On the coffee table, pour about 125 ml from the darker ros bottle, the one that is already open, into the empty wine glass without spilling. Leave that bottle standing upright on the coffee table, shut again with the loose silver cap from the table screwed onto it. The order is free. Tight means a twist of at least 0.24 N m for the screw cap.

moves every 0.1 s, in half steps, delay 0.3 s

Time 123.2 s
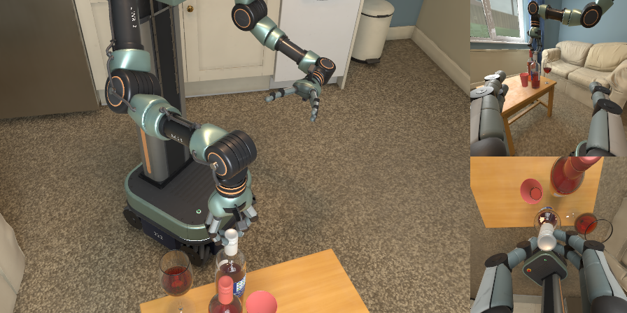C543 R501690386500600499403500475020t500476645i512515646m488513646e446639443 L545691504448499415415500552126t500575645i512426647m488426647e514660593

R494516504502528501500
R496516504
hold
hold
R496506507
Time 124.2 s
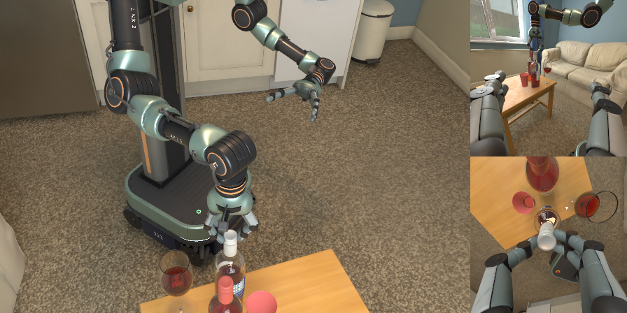C543 R500690386500600500401500512021t500476645i512515646m488513646e445639443 L545691503448499415415500552126t500575645i512426647m488426647e514660593

R498500504t500497500i500504500m500504500
Rt500493500i500512500m500512500
Ri500510500m500511500
R499496502t500498500m500509500
Rt500503500
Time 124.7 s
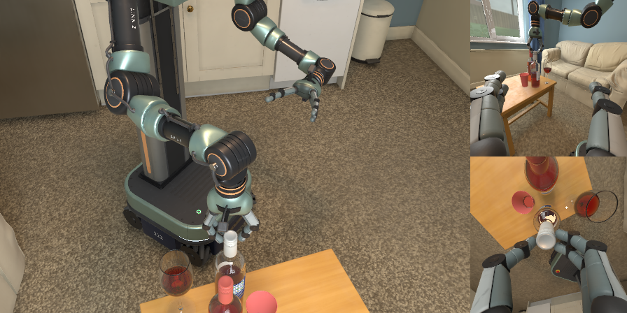C543 R500690386500600500401500512030t500471645i512520646m488517646e445639443 L545691503448499415415500552126t500575645i512426647m488426647e514660593

R500496500500498500500
R504498497500492500500
R509498496500486500500
R506496496500478500500
R502494501498472499500
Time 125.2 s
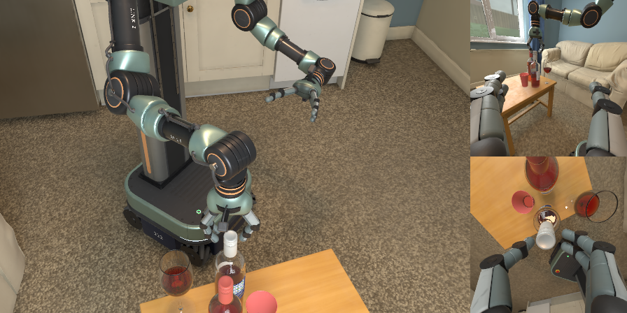C543 R500690386500600500401500510041t500470645i512529646m488528646e446638442 L545691503448499415415500552126t500575645i512426647m488426647e514660593

R498494504498468499500
R498496504500470500500
R499496502500476500500
R499496502500482500500t500503500i500496500m500497500
R499498502500490500500t500504500i500495500m500496500
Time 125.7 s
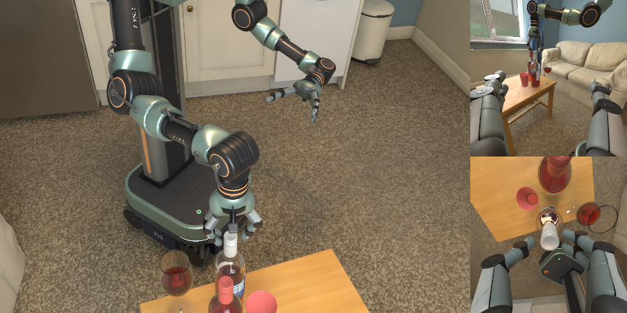C543 R501689385500600500401500486041t500471645i512529646m488528646e446638442 L545691503448499415415500552126t500575645i512426647m488426647e514660593

hold
Rt500504500i500495500m500496500
Rt500504500i500495500m500496500
Rm500496500
Rt500504500i500495500m500496500
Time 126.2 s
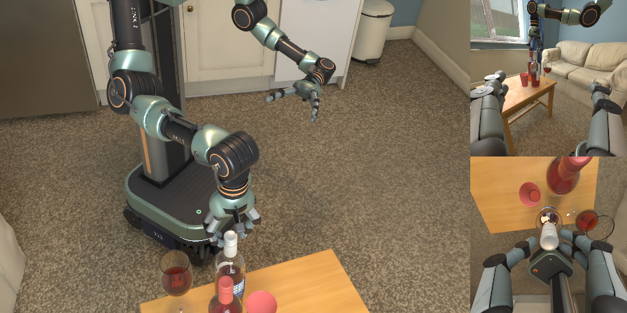C543 R501689385500600500403500475033t500474645i512524646m488525646e447638442 L545691503448499415415500552126t500575645i512426647m488426647e514660593

Ri500499500m500496500
Rt500499500m500501500
Rt500508497i500493497m500494498
Rt500518493i500485495m500487495
Rt500523490i500481493m500482493
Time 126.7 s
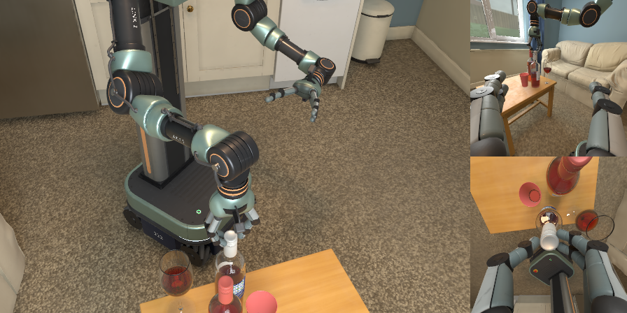C543 R501689385500600500403500475025t500478645i512520647m488521647e447638442 L545691503448499415415500552126t500575645i512426647m488426647e514660593

Rm500483494
Rt500522490i500482493m500483494
hold
hold
R499502502
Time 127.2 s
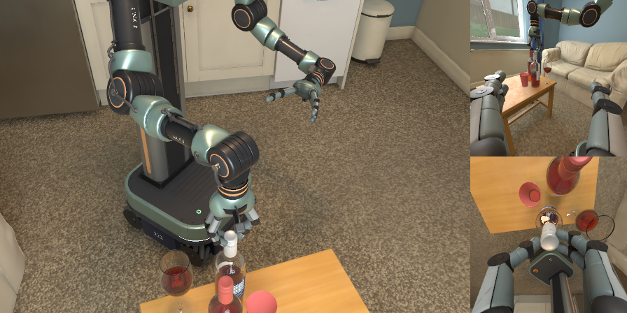C543 R501689385500600500403500475021t500480644i512519646m488519645e447638442 L545691503448499415415500552126t500575645i512426647m488426647e514660593

R499508502
R499514502
R499516502500504500500
R499516502500520500500
R499516502502536501500
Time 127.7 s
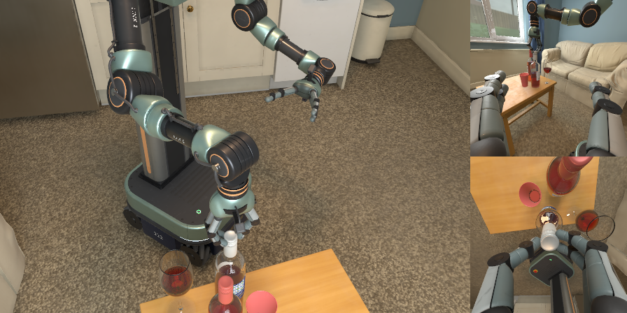C543 R501690385500600500403500475021t500480644i512519646m488519645e447638442 L545691504448499415415500552126t500575645i512426647m488426647e514660593

R496516503503544499500
R498514504503546499500
R498514504500548500500t500521491i500485495m500482494
R498514504500548500500
R496512503501548498500
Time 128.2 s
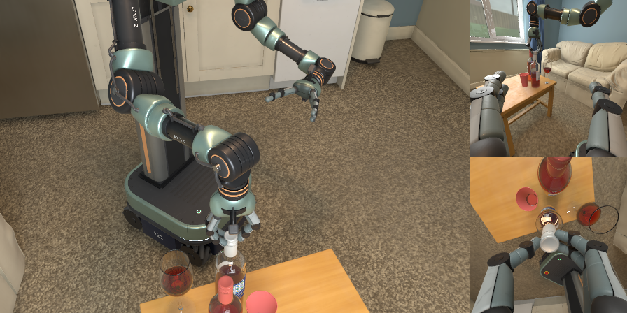C543 R501690385500600500400500502020t500481644i512517645m488520645e447638442 L545691503448499415415500552126t500575645i512426647m488426647e514660593

R496512503503544499500
R496512503502530501500
Ri500487497
hold
hold
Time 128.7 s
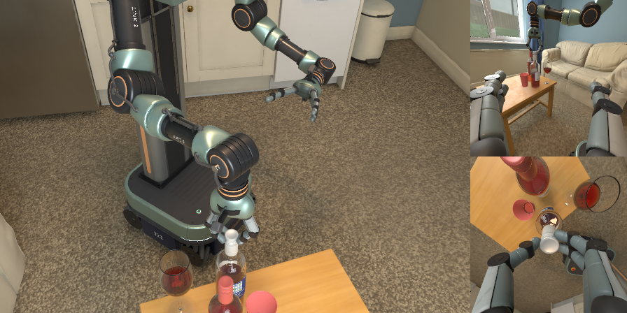C543 R502690385500600500409500541020t500480644i512516644m488520645e447638442 L545691503448499415415500552126t500575645i512426647m488426647e514660593

R498504504
R498498504t500517494i500490497m500486496
R497498501t500506498i500496499m500495499
Rt500499500i500501500m500501500
Rt500498500i500502500m500502500
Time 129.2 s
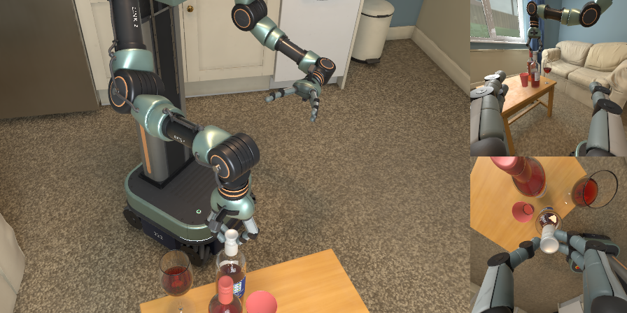C543 R501690385499600500409499542020t500480644i512516645m488520646e447638442 L545691503448499415415500552126t500575645i512426647m488426647e514660593

Rt500497500i500503500m500503500
Rt500497500i500504500m500504500
Rt500492500i500511500m500508500
Ri500510501m500506500
hold
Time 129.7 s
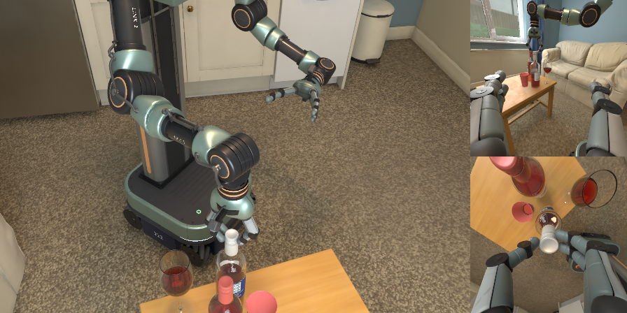C543 R501690385500600500410499543027t500476645i512519645m488523646e447638442 L545691503448499415415500552126t500575645i512426647m488426647e514660593

Rt500498501
R499496502t500496500i500506500m500505500
R499484502t500488500i500513500m500513500
R501468503t500488500i500513500m500513500
R501454503t500491500
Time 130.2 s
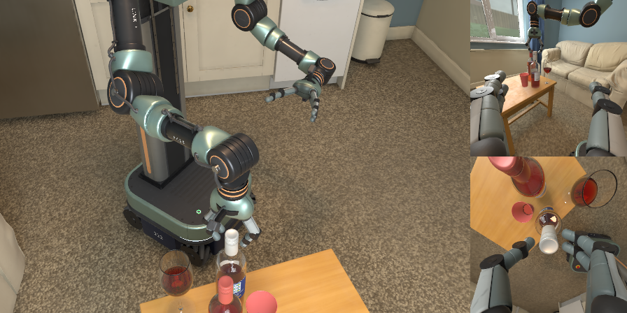C543 R501690385500600500410500543043t500469645i512529646m488529646e447638442 L545691503448499415415500552126t500575645i512426647m488426647e514660593

R499446502m500504500
R497446501
R499450502
R501462503
R499474502
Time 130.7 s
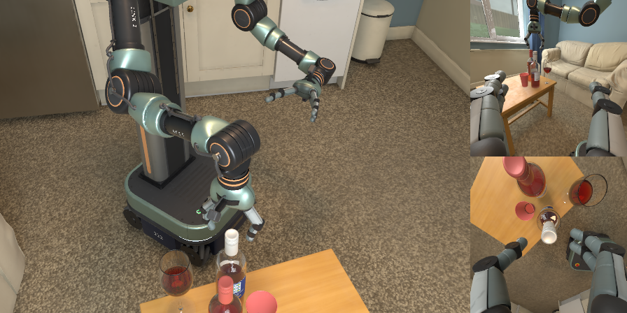C543 R501680385500600500410500543068t500457645i512542646m488542646e446636440 L545691503448499415415500552126t500575645i512426647m488426647e514660593

R499484502
hold
hold
hold
hold
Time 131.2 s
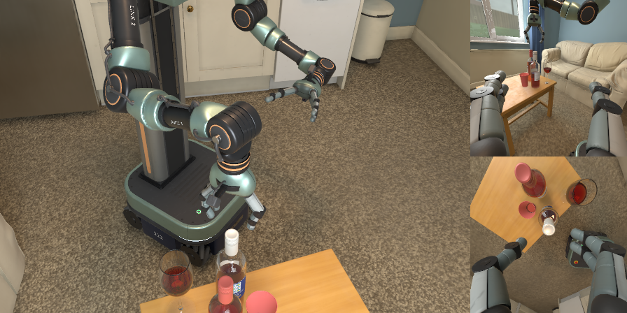C543 R501673385500600500410500543069t500456645i512542646m488542646e446634438 L545691503448499415415500552126t500575645i512426647m488426647e514660593

hold
hold
hold
hold
hold
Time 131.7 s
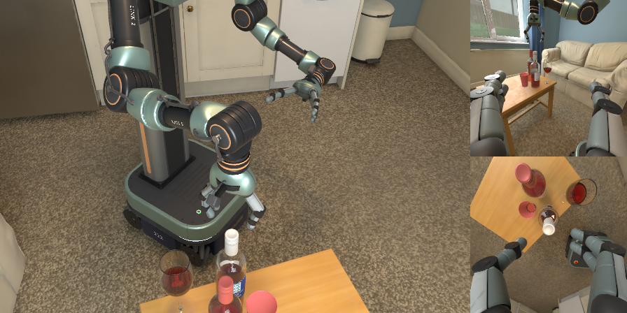C543 R501673385500600500410500543069t500456645i512542646m488542646e446634438 L545691503448499415415500552126t500575645i512426647m488426647e514660593

hold
hold
hold
hold
hold
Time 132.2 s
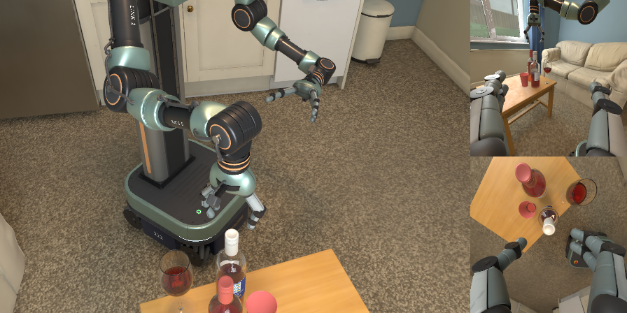C543 R501673385500600500410500543069t500456645i512542646m488542646e446634438 L545691503448499415415500552126t500575645i512426647m488426647e514660593

hold
hold
hold
hold
hold
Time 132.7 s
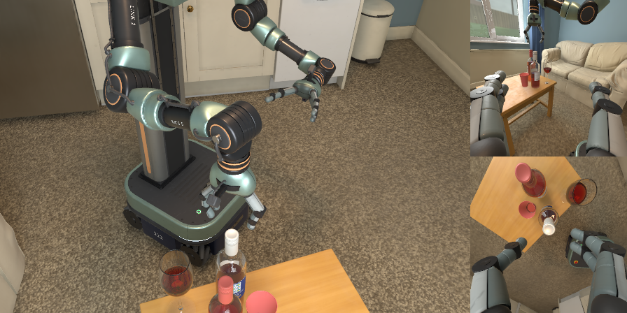C543 R501673385500600500410500543069t500456645i512542646m488542646e446634438 L545691503448499415415500552126t500575645i512426647m488426647e514660593

done
